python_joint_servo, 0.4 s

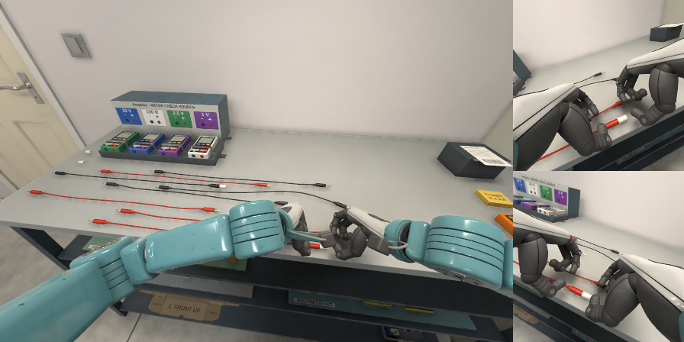R joints 66 61 -65 137 43 -64 86, 461 -136 26, 1 46 -89, 100 -1 0, 10, tips 18 29 106, 18 65 108, 7 43 74. L joints 63 12 -65 119 23 -90 89, 461 -78 26, -1 -46 -89, -100 2 0, 10, tips 18 -29 106, 18 -65 108, 6 -43 74. Torso joints 217. Base. Head 6 38. Camera 193 9 423, 79 8 -61, 10 -100 0
right.servo_j([1.149, 1.057, -1.126, 2.388, 0.743, -1.119, 1.509])
right.gripper.move(0.010)
right.move_thumb(0.018, 0.029, 0.106)
right.move_index(0.018, 0.065, 0.108)
right.move_middle(0.007, 0.043, 0.074)
left.servo_j([1.096, 0.212, -1.140, 2.071, 0.405, -1.578, 1.553])
left.gripper.move(0.010)
left.move_thumb(0.018, -0.029, 0.106)
left.move_index(0.018, -0.065, 0.108)
left.move_middle(0.006, -0.043, 0.074)
torso.move(0.217)
base.move(0.000, 0.000, 0.000)
head.move(0.100, 0.659)

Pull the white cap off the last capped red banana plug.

right.servo_j([1.118, 1.030, -1.140, 2.376, 0.691, -1.111, 1.527])
right.gripper.move(0.009)
right.move_thumb(0.018, 0.030, 0.106)
right.move_index(0.018, 0.064, 0.108)
right.move_middle(0.006, 0.044, 0.074)
left.servo_j([1.076, 0.199, -1.168, 2.045, 0.362, -1.549, 1.558])
left.move_thumb(0.018, -0.030, 0.106)
left.move_index(0.018, -0.064, 0.108)
left.move_middle(0.006, -0.044, 0.073)
